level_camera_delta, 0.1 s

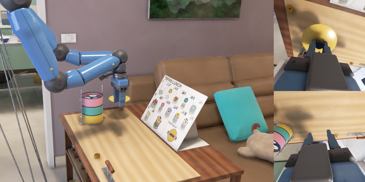R -70 523 1438, 0 100 0, 47 0 -88, 51. L -83 579 1696, 0 100 0, 42 0 -91, 27. Base. Camera 1539, 1 31 95, 100 -3 0

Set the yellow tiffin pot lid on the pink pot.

R500500500 L490480451500481500492 B500500500
